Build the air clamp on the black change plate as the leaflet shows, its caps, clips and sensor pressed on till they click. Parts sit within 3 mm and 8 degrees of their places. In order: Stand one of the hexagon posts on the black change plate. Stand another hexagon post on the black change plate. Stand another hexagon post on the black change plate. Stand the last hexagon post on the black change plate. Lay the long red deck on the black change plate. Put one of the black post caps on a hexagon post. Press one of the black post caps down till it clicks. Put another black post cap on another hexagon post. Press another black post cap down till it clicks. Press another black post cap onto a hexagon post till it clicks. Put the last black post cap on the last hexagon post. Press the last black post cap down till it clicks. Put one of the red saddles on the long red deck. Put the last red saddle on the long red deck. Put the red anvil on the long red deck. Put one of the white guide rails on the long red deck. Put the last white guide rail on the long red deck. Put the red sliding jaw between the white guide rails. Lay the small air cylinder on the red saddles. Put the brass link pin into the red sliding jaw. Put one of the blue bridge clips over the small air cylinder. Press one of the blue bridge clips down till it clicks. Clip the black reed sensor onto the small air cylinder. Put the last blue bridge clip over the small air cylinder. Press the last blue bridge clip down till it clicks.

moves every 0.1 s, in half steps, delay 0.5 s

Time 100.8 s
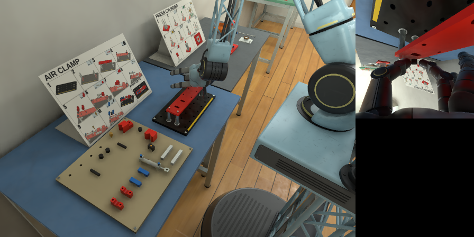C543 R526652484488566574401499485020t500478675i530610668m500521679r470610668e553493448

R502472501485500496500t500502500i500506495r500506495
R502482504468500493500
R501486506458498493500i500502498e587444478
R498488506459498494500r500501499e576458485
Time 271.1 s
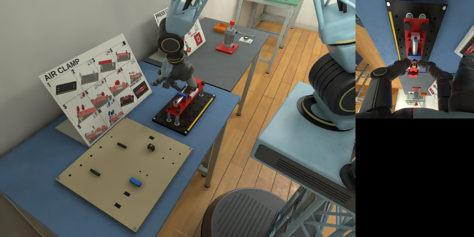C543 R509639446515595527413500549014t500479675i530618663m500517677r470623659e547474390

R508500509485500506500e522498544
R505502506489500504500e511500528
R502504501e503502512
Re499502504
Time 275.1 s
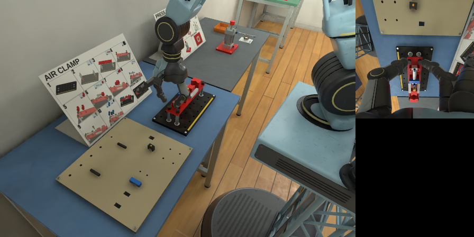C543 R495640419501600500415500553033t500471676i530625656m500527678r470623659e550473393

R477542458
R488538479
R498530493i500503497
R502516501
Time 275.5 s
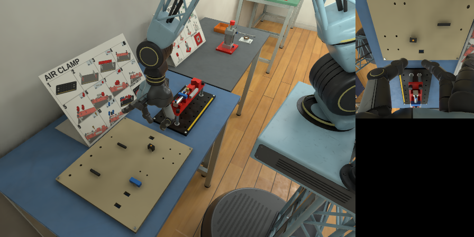C543 R484648399501600500416500555033t500471676i530623659m500527678r470622660e540479383

R500506500
hold
hold
hold
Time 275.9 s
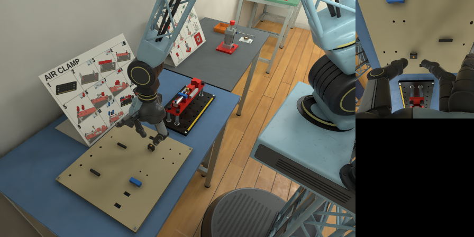C543 R480655393500600500417500556033t500471676i530623659m500527678r470622659e534483380

R502500501
hold
hold
R503514502498502499500
R506528502
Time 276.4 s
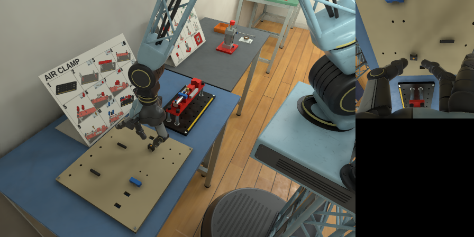C543 R480657393500600500417500556033t500471676i530623659m500527678r470622659e532485381

R504534501500502500500
R503532500500502500500
R502526501
R500520503t500502500i500502498m500498500r500503497
R500512500m500497499
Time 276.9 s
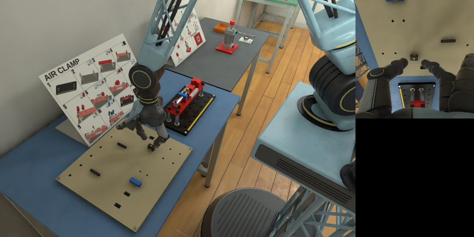C543 R481659393500600499418501557033t500471676i530623659m500527678r470622659e532485381

R501506498t500506498i500499500m500490497r500500499
Rt500502500i500503497m500497500r500503497
Rt500504500m500497501
R500500500t500503501m500498502
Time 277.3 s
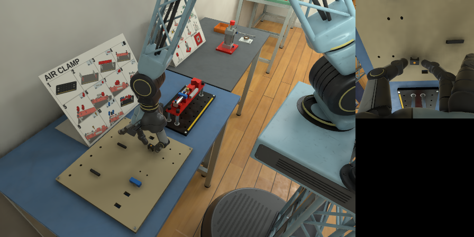C543 R481666393501600499418501557033t500471676i530622659m500527678r470622660e526490383

Rt500504501m500496501
Rt500501500m500495500
Rt500504498i500503498m500492497r500503497
Rt500510496i500499501m500484493r500499500
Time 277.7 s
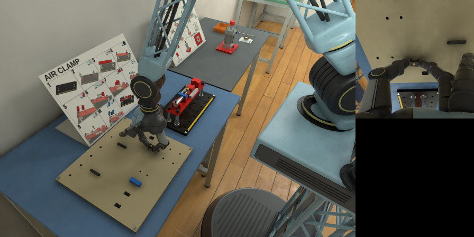C543 R482667393501600499418501557024t500474675i530619662m500521677r470619662e525491383

R500498500t500515494i500494504m500477489r500496503
R500482500i500492506m500478490r500494504
R504460505t500516495i500492506r500495503
R519438534500498500500i500492505m500478491r500497502
R535424566500496500500i500492505
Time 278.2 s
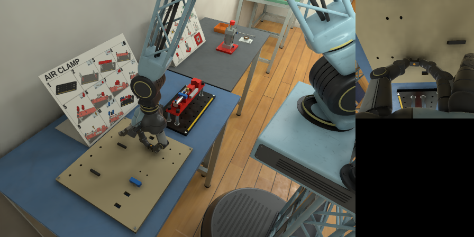C543 R481666393500600499418501557020t500476676i530621660m500520679r470620661e526491383

R549424594500494500500i500492505r500502498
R557432608501494498500i500492505m500477490
R560438613501496498500i500492505r500503498
R559438615501496498500i500492504e570464540
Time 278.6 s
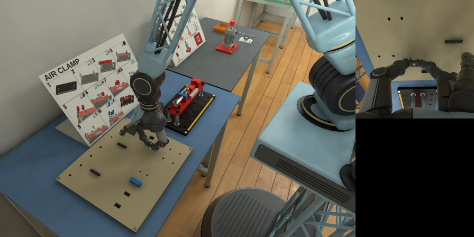C543 R482662393500600499418501557018t500477675i530615665m500518678r470608670e529488383

R559440612501494498500e565470534
R553452602501494498500e554478531
R543488582i500497501e522494534
R530524560501498498500e489510534
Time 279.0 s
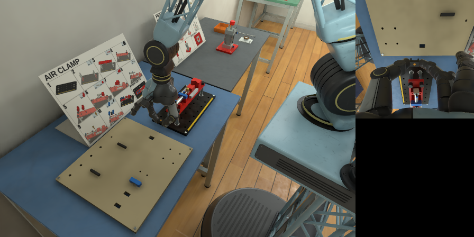C543 R493645415500600499416500554018t500478676i530604672m500519678r470603673e548474395

R513538530e475518526
R504534508e474516515
R500520500e484510505
R500510500e492504501
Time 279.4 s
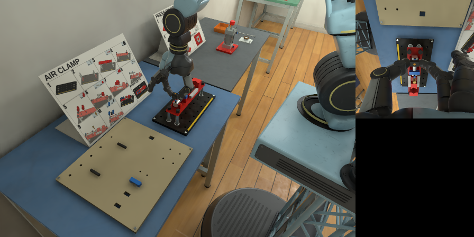C543 R505634437500600500414500550018t500478676i530597675m500519678r470604673e560469403

Re498500499
hold
hold
hold
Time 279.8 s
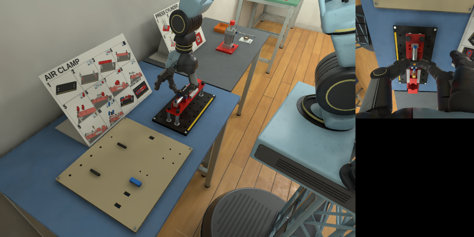C543 R508641443500600500413500550018t500478676i530595676m500519678r470605673e555473407

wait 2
R500502497499500502500
R500506497
hold
R500506500
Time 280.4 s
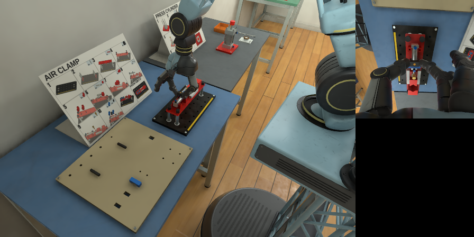C543 R507641443500600500413500550018t500478676i530595676m500519678r470605672e555473407

R501508498
R500510500
R500510500
R500510500
R500510500
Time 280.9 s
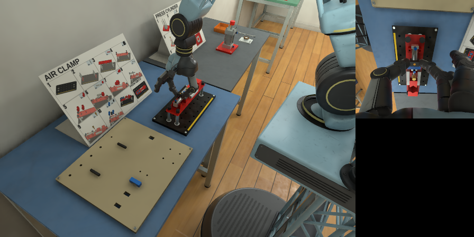C543 R507642443500600500413500550018t500478676i530595676m500519678r470605672e555473408

R500510500
R500510500
R501508498
R500498500
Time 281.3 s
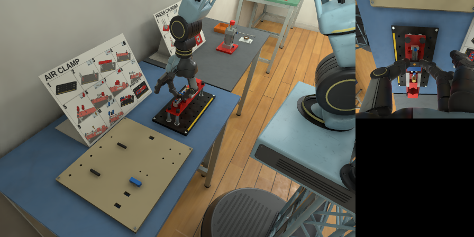C543 R507644443500600500413500550018t500478676i530595676m500519678r470605672e553474409

hold
hold
hold
hold
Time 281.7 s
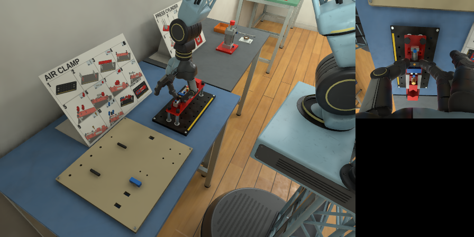C543 R507646443500600500413500550018t500478676i530595676m500519678r470605672e552475410

hold
R500502500t500518493m500473488
R500504500t500523489m500465482
R500508500t500524489m500464481
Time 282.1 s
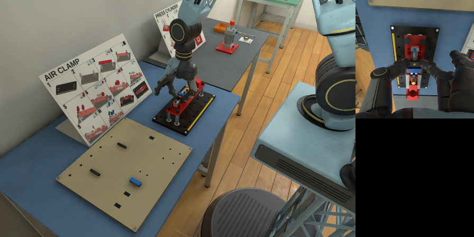C543 R507646443500600500413500550018t500478676i530595676m500519678r470605672e552475410

R501514498t500525489m500463481
R500516500
R500520500
Rm500462480
hold
R500518500
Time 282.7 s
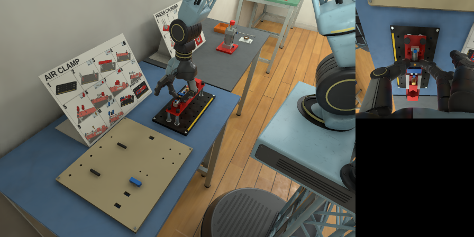C543 R507647443499600500413500550017t500479675i530595676m500519678r470605672e551475410

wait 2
R500510500
R500504500t500518493m500471487r500502499
R500504500t500506498m500489497r500501499
Rt500499500m500499500r500500499
Rm500500499r500499500
Rm500500499r500497502
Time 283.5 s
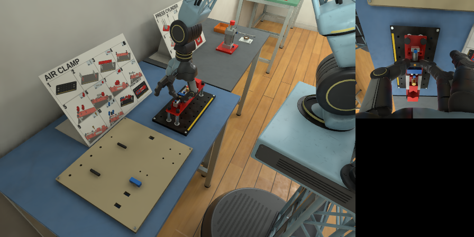C543 R507647443499600500413500550016t500479675i530595676m500519677r470605672e551476410

R500504500t500499500m500500499
Rt500498500i500502499m500502500r500498502
Rt500497500r500501500
R500500500m500502501r500503498
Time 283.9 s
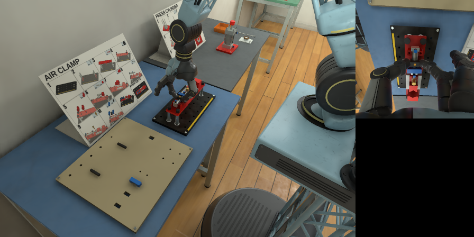C543 R507647443499600500413500550020t500477675i530595676m500520678r470604672e551475410

R500496500t500496500i500510495m500504500r500509494
R500490500i500516491m500503500r500508495
R500476500t500494501i500516490m500506500r500514490
R499460494t500492501i500515490m500508501r500509493
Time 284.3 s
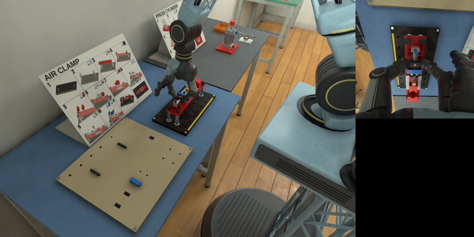C543 R507647443500600500413500550023t500476675i530596676m500522677r470603673e551476410

R487452468t500491501i500512492m500509501r500507494
R474456435i500509494m500506500r500509492
R460480407i500506495r500508493
R455506391
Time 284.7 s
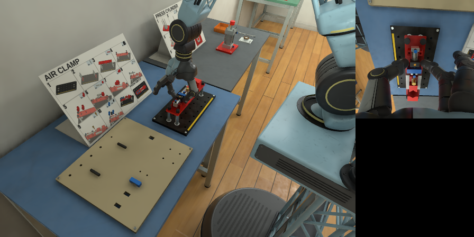C543 R507646443500600500413500550030t500472675i530607670m500526678r470610669e553474409

R453522387i500502498
R451522386498500499500i500504497r500502499
R452520384
R452522384i500502498
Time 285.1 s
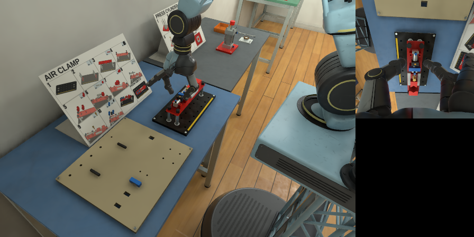C543 R504637436499600500413499550046t500464676i530621660m500534679r470618662e558470402

R451522386
R454522385
R454520385
R453520387
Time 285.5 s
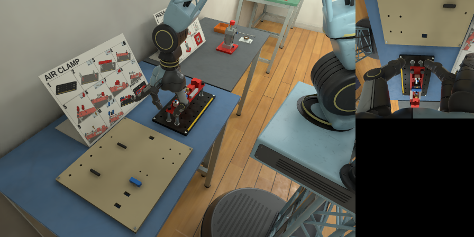C543 R493640408500600500413500550048t500463676i530623658m500535678r470625657e549473388

R455522394
R461524406
R471532428
R479538452e468532463
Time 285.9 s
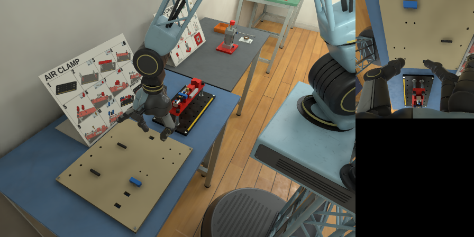C543 R483645383501600500413501550048t500463676i530625657m500535678r470625657e542478374

R488538476500500500500e472528477
R496530492e480520493
R503518500e489510502
R502506501e496502502
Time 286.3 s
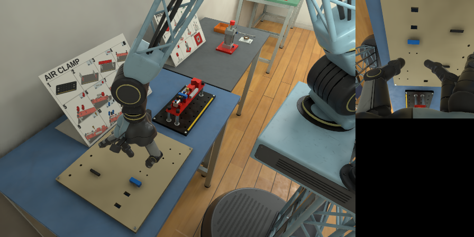C543 R474650363501600500413501550048t500463676i530625657m500535678r470625657e536483365

Re499500502
hold
hold
hold
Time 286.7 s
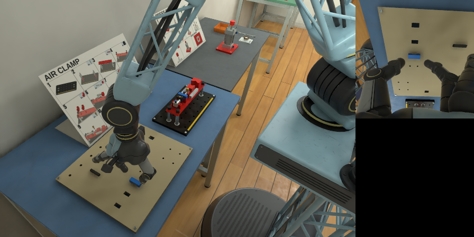C543 R471657356501600500413501550048t500463676i530625657m500535678r470625657e530489359

hold
R502512501t500502500m500498500
R502526501499498502500t500505499i500496503m500494499r500497502
R502532501t500501500i500499500m500499500r500499500
R502530501t500501500i500501499m500499500r500501499
R500524500m500501500
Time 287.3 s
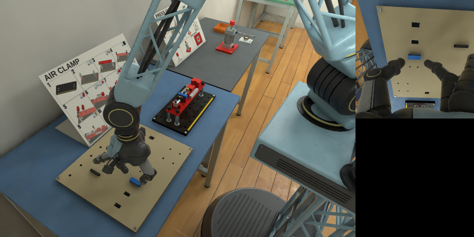C543 R471658356501600500413501550048t500463676i530625657m500535678r470625657e530489359

R500516500m500501500
R502510501
R502506501
hold
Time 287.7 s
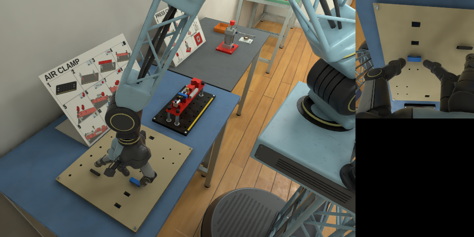C543 R472664357500600500413500549043t500465676i530622659m500532678r470623658e526493360

hold
Rt500501500m500499500
Rt500505500m500496500
hold
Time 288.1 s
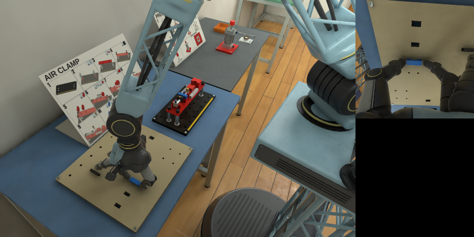C543 R472667357500600500413500549044t500465676i530625657m500533678r470625656e524494360

Rm500496500
Rt500505500m500496500
Rt500501500m500499500r500499501
Rt500504499i500496503m500495499r500496504
Rt500505499i500493506m500492498r500493506
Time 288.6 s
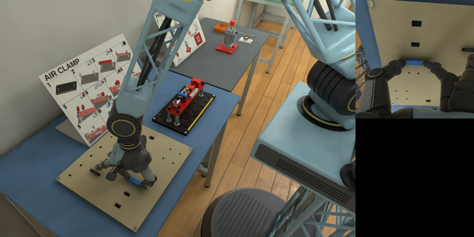C543 R472667356501600499413501549039t500467676i530625657m500530678r470625656e524494360

Ri500493506r500493506
Rt500506499i500492506m500492498r500492506
R500498500i500492506r500492506
R499496502i500492506r500492506
R500492500i500492505r500492505
R500486500i500492505r500492505
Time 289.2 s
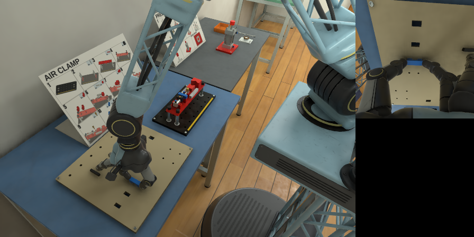C543 R472667357501600499413501549036t500469676i530622659m500529678r470622659e524494360

R500484500i500492505r500493504
Ri500492505r500493504
R502498501i500493504r500494503
hold
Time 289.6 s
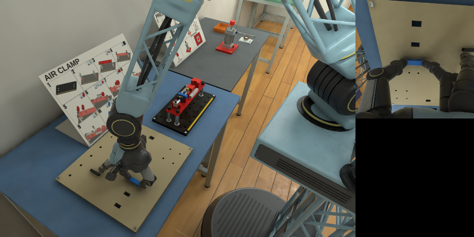C543 R472666357500600500413501549035t500469676i530611667m500528678r470612668e525494360

Rr500496502
R500496500
R500480500
R502460507
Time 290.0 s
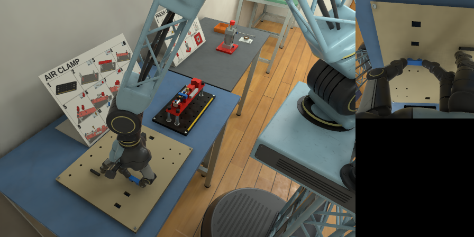C543 R472664357500600500413500549035t500469676i530602673m500528678r470603673e526493360

R515442536
R529438572
R540446600
R548458616
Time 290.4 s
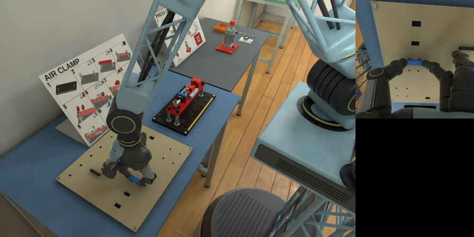C543 R472663357500600500413500549035t500469676i530599675m500528678r470598675e527491360

R550466623
R549466624
R550466623
R550466623
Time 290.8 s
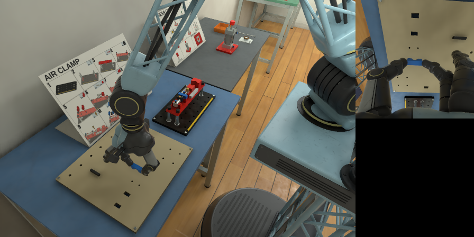C543 R475653364500600500413500549035t500469676i530599675m500528678r470598675e534484365

R550466623
R550466623
R548470619
R545478609500500500500e530490537
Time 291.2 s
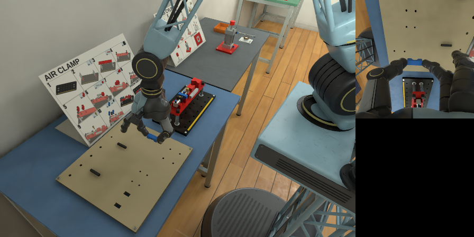C543 R486643394499600499413500549035t500469676i530599675m500528678r470598675e547474385

R535504586e505502534
R524526561e485514534
R512538531
R504534511
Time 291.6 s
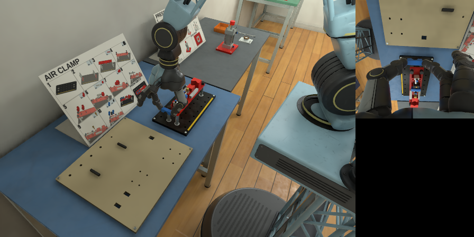C543 R497636420499600499413500549035t500469676i530599675m500528678r470598675e557470397

R502520501
R500508500
Rt500505499i500499500m500493499
Rt500504499m500496499
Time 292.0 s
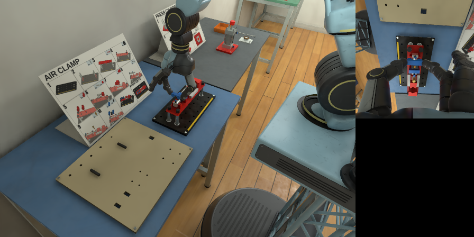C543 R504637436499600498413500549035t500469676i530599675m500528678r470598675e557470403

Rt500499501i500527482m500503502r500527482
Rt500502501m500501502
Rt500503501m500499502
hold
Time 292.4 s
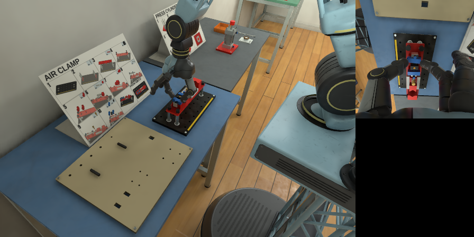C543 R504642438500600499413500549026t500473675i530599675m500522676r470598675e554473406

Rt500505500m500495500
Rt500505500m500500499
Rt500505500m500501500
Rt500502500
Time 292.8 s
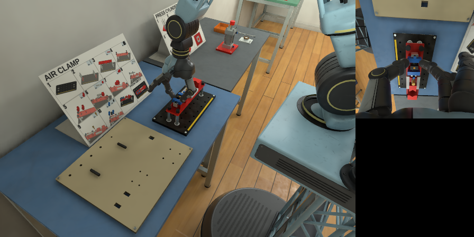C543 R504642438499600499413500549023t500475676i530621660m500522678r470621660e554473405

Rt500502499i500499501m500494499r500499500
Rt500504498i500495504m500489497r500495504
Rt500506498i500492507m500487496r500493506
R500496500t500514494i500493506m500476490r500492506
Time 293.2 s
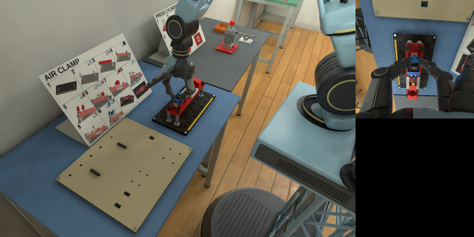C543 R504642438499600499413500549016t500480676i530625657m500520678r470624657e554473405

R500494500501500498500t500522490i500492506m500465482r500492506
R500494500t500525488i500493505m500461479r500492506
R498498499i500494505r500492505
R500504500i500492505r500492505
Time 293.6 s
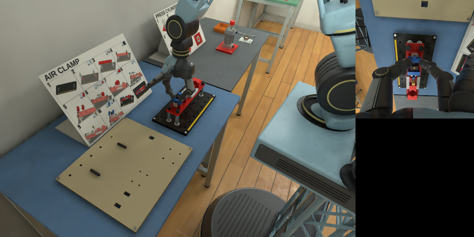C543 R504642438499600499413500549016t500480676i530622660m500520678r470621660e554473405

R500510500i500492505r500492505
R500512500r500492505
R500510500i500494503r500492505
R500514500
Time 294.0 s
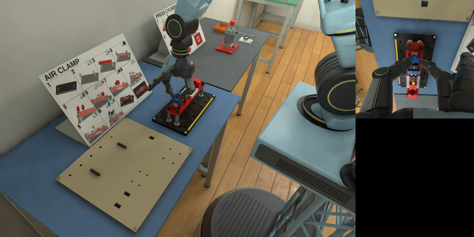C543 R504641437500600499413500549016t500480676i530612667m500519678r470612667e554472404

R500518500i500495502r500497501
R501520498i500495502
R501520498i500495502
Ri500496502r500497501
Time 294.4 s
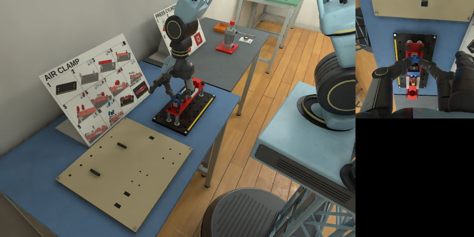C543 R504642438500600499413501549016t500480676i530605672m500519678r470604672e553473405

hold
hold
R501510498
R501502498t500524488m500462480
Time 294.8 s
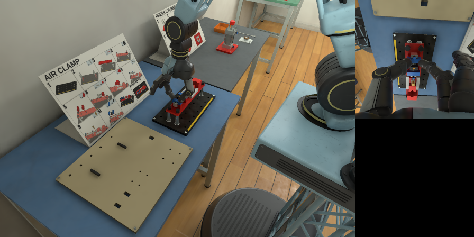C543 R504643438500600500413500549016t500480676i530598675m500519678r470597675e552473405

Rt500516492i500507496m500472486r500508496
Rt500501498i500519489m500493496r500517491
Rt500490500i500522486m500508500r500522487
Rt500488500i500517489m500511500r500519487
Rt500487501i500512491m500513501r500514489
